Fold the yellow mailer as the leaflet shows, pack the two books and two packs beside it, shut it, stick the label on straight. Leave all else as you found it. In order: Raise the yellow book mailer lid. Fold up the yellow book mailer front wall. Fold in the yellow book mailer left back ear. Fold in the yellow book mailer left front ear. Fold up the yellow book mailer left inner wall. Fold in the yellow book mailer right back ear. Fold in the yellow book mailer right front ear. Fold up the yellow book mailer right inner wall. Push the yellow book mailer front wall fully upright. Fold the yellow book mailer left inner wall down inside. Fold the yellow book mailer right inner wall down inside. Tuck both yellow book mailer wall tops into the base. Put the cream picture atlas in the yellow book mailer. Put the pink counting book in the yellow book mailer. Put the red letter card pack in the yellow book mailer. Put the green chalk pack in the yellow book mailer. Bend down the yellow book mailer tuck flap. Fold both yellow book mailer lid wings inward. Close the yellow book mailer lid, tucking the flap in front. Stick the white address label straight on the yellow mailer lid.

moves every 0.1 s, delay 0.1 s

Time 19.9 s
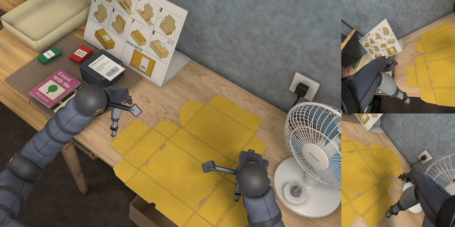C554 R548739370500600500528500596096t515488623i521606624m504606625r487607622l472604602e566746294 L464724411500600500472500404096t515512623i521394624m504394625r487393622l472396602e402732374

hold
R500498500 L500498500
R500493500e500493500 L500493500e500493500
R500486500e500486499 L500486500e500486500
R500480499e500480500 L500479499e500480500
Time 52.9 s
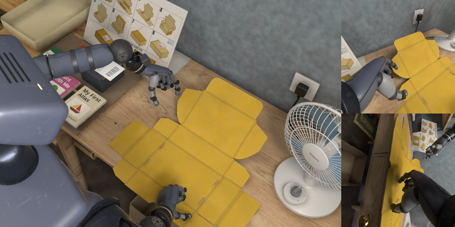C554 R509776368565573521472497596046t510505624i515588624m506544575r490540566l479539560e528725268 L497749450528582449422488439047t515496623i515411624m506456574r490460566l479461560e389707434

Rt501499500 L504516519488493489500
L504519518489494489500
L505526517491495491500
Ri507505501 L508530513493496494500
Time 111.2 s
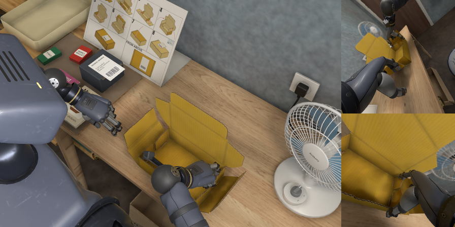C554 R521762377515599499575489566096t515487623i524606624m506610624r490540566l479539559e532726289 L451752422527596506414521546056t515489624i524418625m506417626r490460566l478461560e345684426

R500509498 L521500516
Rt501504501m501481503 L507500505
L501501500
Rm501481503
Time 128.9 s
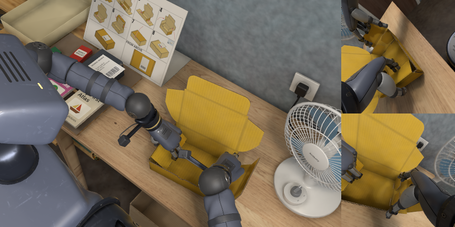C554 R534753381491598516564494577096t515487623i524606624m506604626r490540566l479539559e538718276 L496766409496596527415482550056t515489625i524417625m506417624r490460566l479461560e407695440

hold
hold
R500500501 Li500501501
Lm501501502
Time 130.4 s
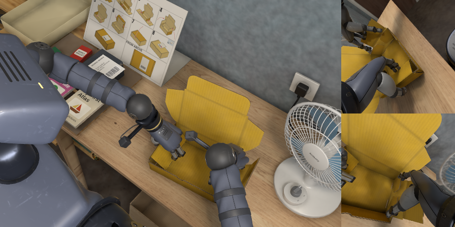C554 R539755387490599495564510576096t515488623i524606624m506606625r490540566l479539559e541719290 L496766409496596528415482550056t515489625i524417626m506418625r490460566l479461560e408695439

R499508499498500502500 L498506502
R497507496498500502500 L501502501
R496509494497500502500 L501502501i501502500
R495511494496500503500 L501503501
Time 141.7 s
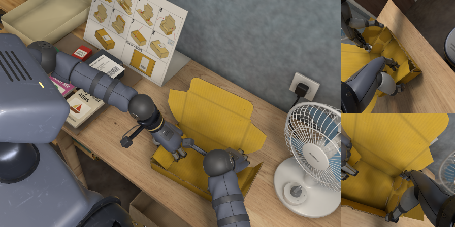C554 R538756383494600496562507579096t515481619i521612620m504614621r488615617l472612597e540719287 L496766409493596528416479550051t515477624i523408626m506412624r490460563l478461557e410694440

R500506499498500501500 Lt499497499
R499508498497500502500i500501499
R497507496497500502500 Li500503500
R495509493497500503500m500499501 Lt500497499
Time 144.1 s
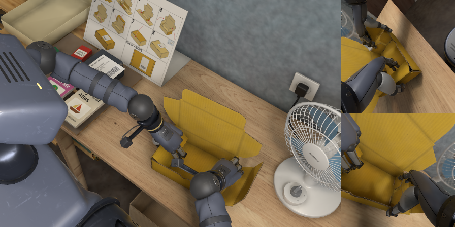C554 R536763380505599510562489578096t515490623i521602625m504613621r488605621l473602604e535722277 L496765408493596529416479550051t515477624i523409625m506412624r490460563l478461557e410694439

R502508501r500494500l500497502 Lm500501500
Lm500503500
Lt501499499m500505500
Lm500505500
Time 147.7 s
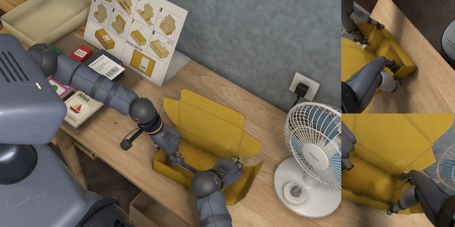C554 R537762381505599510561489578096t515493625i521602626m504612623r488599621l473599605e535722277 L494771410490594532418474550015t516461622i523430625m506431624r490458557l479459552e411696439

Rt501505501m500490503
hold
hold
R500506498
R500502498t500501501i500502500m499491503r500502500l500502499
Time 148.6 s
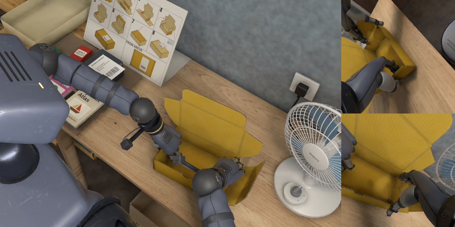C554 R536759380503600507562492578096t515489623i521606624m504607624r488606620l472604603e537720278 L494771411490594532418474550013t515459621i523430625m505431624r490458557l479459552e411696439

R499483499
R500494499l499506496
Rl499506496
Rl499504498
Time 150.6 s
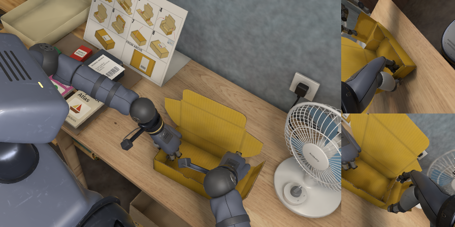C554 R539746375504599509545490589076t515501625i523592626m506592625r490540566l478539560e545709270 L494771411490594532418474550012t515458622i523431624m505431624r490457556l478458551e411696439

R512491491502483499500t500509500i500496500m500496500r500500499l500500499
R513495492502483499500t499500500i500498500m500498500r501500500l501500500
R514498493503483498500t500499500i500499500m500498500r501500500
R514502494502484498500t501515499i500492500m500492499r500500498l500500499
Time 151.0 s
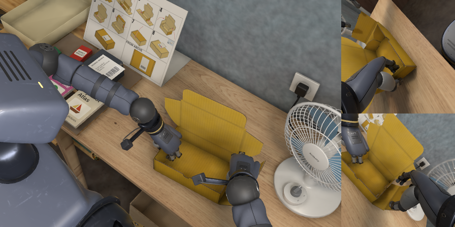C554 R544741371504599513520486597060t515510625i523585625m506585625r490540566l479539559e550696261 L494771411490594532418474550012t515458622i523431624m505432624r490457556l478458551e411696439

R514504494502484498500t500500499i500498500m500498500r499500500l500500501
R515504495502483498500t500504500i500496500m500496500l500500501
R515504495502483498500t499495500i500502500m500502500r500500501
R515504495502483498500
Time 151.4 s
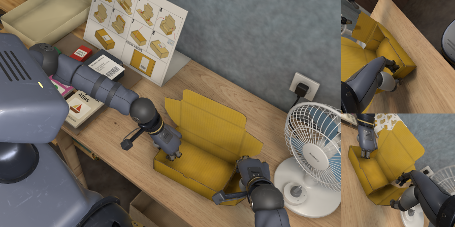C554 R550742368504598518494483598052t515514624i523581625m506581625r490540566l479539560e552687258 L494771411490594532418474550012t515458622i523431624m505432624r490457556l478458551e411696439

R515505495502483498500t500497500m500502500
R515505495502483498500
R515504495502483498500
R514504495502482498500 Lt502474487i499517495
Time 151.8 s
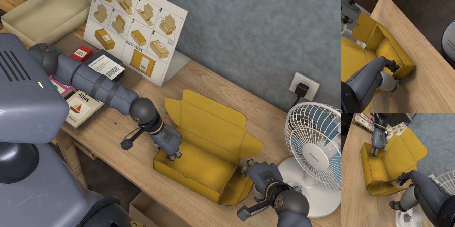C554 R557744366502598521469480593056t515512624i523582625m506582625r490540566l479539560e553686258 L494771411490594532418474550012t515458622i523431624m505432624r490457556l478458551e411696439

R514504495503482498500
R515504495502483497500
R515505495502483497500
R515504496502483498500
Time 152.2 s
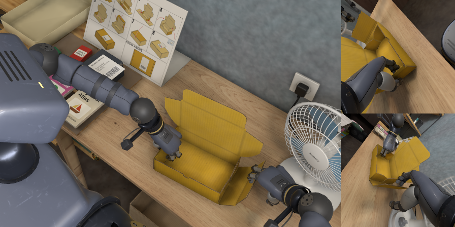C554 R563745364499597525445479581056t515511624i523582625m506582625r490540566l479539560e553690262 L494771411490594532417474550012t515459622i524431624m505432624r490457556l478458551e411696439

R512504496501486498500
R507502498501492499500
hold
hold
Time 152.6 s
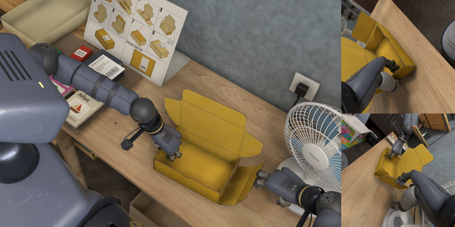C554 R568747362496596527430478568056t515511624i523582625m506582625r490540566l479539560e553693267 L495771411490594532417474550012t515459622i524431624m505432624r490457556l478458551e411696439

hold
R499511503
R497520507500499500500
R491515511500498500500e500507510 Lt502472486i498518494m500516493
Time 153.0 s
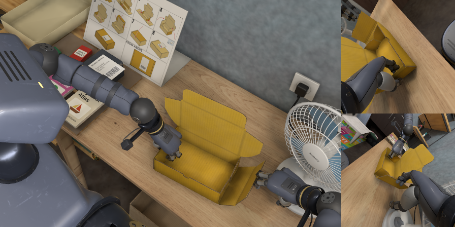C554 R568748363497596527430478568056t515511624i523582625m506582625r490540566l479539560e553694268 L494771411490594532417474550012t515459622i524431624m505432624r490457556l478458551e411696439

R484504513499497499500
R479496515499496499500
R477493515500496499500
R477492516500496500500
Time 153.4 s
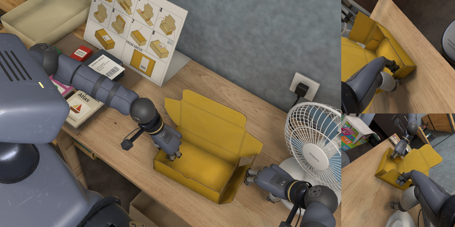C554 R562752368496596526427479565056t515511624i523582625m506582625r490540566l479539560e553697272 L494771411490594532417474550011t515459622i524432624m505433624r490457556l478458551e411696439

R477494516500496500500
R477498516501496501500
R477502516502495502500
R477506516502495503500
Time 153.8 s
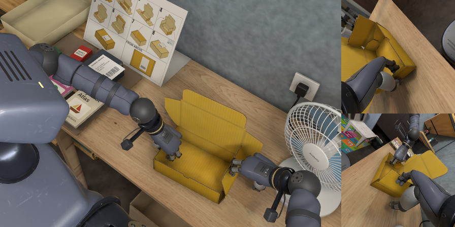C554 R552749375494596527423479560056t515511624i523582625m506582625r490540566l479539560e553699276 L494771411490594532417474550011t515459622i524432624m505433624r490457556l478458551e411696439

R479511515502495503500
R482516513503494503500e496512515
R485520512502493503500e495512516
R489522509499494498500i501503500e496509516
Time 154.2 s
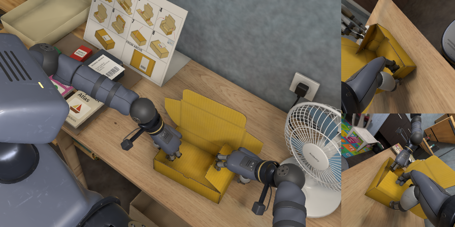C554 R542754382488595529419473552055t515511624i523580625m506582625r490540566l479539560e552704282 L494771411490594532417474550011t515459622i524432624m505433623r490457556l478458551e411696439

R493523506495496492500
R497520502492500488500
R500515499491502485500
R501510499491503484500
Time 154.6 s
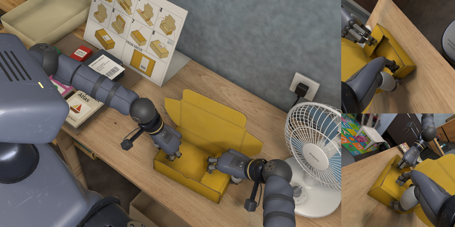C554 R539763384495597523414484549057t515511624i524583625m506582625r490540566l479539560e551706288 L494771411490594532417474550010t515458622i524432624m506433623r490457556l478458551e411696439

R502509498491503484500 Lt502474487
R501509499493501483500
R501509499495499483500
R501506500497499489500i500499501
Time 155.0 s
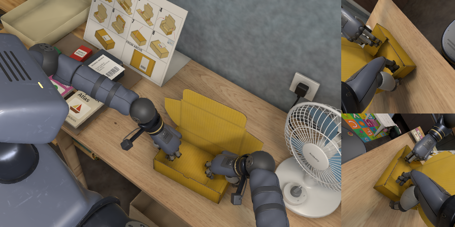C554 R540767383519598510415511552057t515511624i524584625m506583625r490540566l479539560e553704291 L494771411490594532417474550010t515458622i524433624m506433623r490457556l478458551e411696439

Ri500498501
hold
hold
Ri500497500 Lt503473487i498518494m500515494
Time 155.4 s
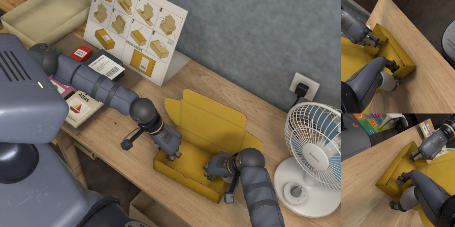C554 R541768383529596508416521551057t515511624i524584626m506582625r490540566l479539560e553703292 L494771411490594532417474550010t514458622i524433624m506434623r490457556l478458551e411696439

Rt500505500i500501499m500495500
R502503499499500499500i500502499
R502504499t500505500m501500500
R502504499499500498500t500504500m500501500
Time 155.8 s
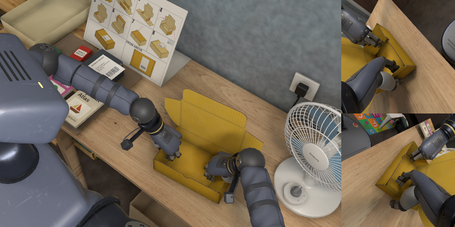C554 R541768383529595508417521551053t515514625i524584625m506580625r490540566l479539560e553704292 L494771411490594532417474550009t515458623i524434624m506434624r490457556l478458551e411696439

R502504499499501498500t500504500
R502504499499501498500t500504500
R502504499t500504500
R501504499499500499500t500503500
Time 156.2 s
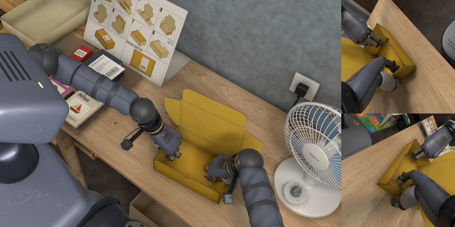C554 R541770382532595506418524551050t515519625i524585625m506582625r490540566l479539560e553704293 L494771411490594532417474550009t515458623i524434624m506434624r490457556l478458551e411696439

R502504499499500499500t500503500
R502502500499500499500t500503500m501500500
R502501499t500503499
R502501499t500503500
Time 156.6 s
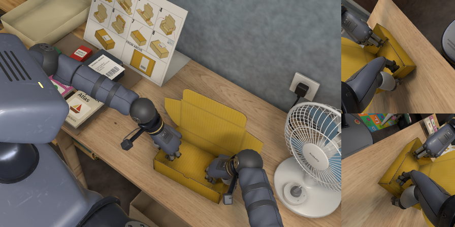C554 R542771382533594505418526551046t515523625i524586625m506582625r490540566l479539560e552704293 L494771411490594532417474550009t515458623i524434624m506434624r490457556l478458551e411696439

R503501499
Rt499502500
R503500499t499503500 Lt503472486i497518493m500515493
hold
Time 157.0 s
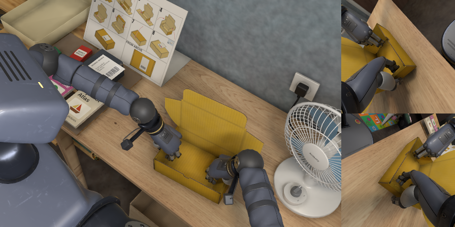C554 R542771382533594505418526551044t515526624i524586625m507583625r490540566l479539560e552704293 L494771411490594532417474550009t515458622i524434624m506434624r490457556l478458551e411696439

R503501498t500502500
R503501498t500503500m499500500
R504501498 L499501501
R505500498501500501500t500503500 L497501502499500499500
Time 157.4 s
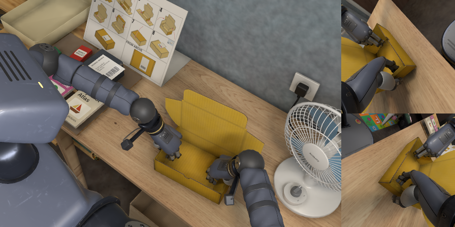C554 R543771381533594505418526551041t515529624i524587625m506584625r490540566l479539560e553704292 L495771410490594532418474550008t515457622i522434624m507434624r490457556l478458551e411696439

R506500497501500502500 L496500503
R507500496501500502500t500502500 L495500504499499499500t503474487m499516493
R508500496501501502500t500502500m501500500 L494500505499499499500
R508499496501501502500 L493501504498499499500
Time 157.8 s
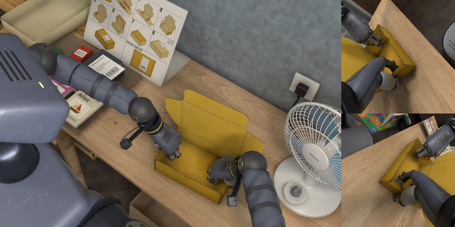C554 R544770381531595507417524550039t515532624i524587625m506585625r490541567l479539560e553703291 L494770411492595531417477551007t515456622i522434624m507434624r490456556l478458551e409696439

R508500496500500502500t500502500 L493501505
Rt500502500m500499500
R504504498500501501500t500502500m500499500
Rt500502500i499498501 L496502503
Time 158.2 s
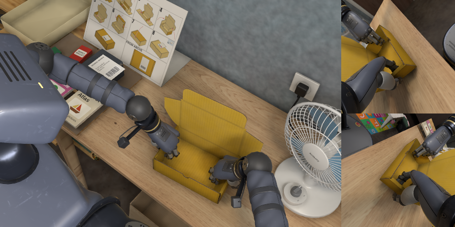C554 R545769380529595508416521550038t515534624i524588625m507586625r490541565l479539560e553703290 L493770411493595529417479551006t515456623i522434624m507435624r490456556l478458551e407695439

Rt500502500
Rt500502500i500499500m500499500 Li499519493m498517492
Rt500502500i500501500
Rt500502500m499500500
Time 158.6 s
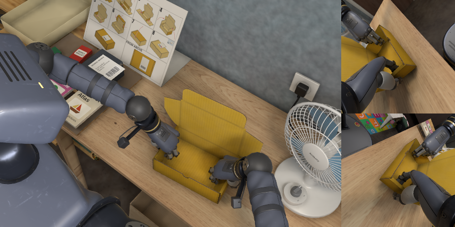C554 R545769380528595509416520550036t515537624i524589625m507587625r490541565l479539560e553703290 L493770411493595529417478551006t515456623i523434624m507435624r490456556l478458551e407695439

Rt500502500
Rt499502500
Rt499502500
Rt500502500m501500500
Rt500503500
Rt500501500m500499500
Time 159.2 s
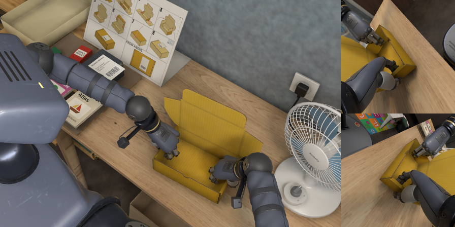C554 R545769380528595509416520550034t515541624i524591625m506588625r490541565l479539560e553703290 L493770411493595529417479551006t515456623i524435624m506435624r490456556l478458551e407696439

Rt501507497i500496500m500496499r500499500l500500499
Rr500500499l500500498
Rm500496500r500500498l500500498
Ri499496500m500496500
Rt500504499l501500499
